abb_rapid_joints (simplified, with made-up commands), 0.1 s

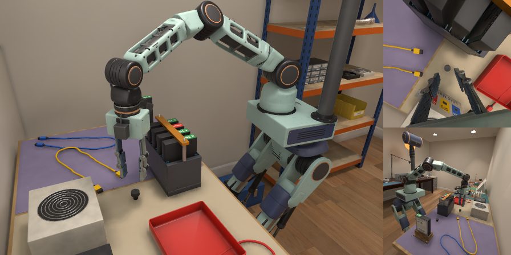R joints 5 56 45 67 -39 72 -18, 621 191 99, 0 -2 -100, -84 55 -1, 45. Torso joints 312. Base. Camera 695 875 569, -30 -84 -44, -94 33 1
MoveAbsJ [4.5,56.0,44.7,67.1,-39.0,71.6,-17.8], v10, fine, tool0;
g_MoveTo 45.2;
Set_torso [311.7];
Set_base [0.0,0.0,0.0];

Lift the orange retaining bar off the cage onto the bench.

MoveAbsJ [3.3,51.9,42.3,65.1,-34.1,75.2,4.1], v300, fine, tool0;
Set_base [-0.2,-0.2,0.0];
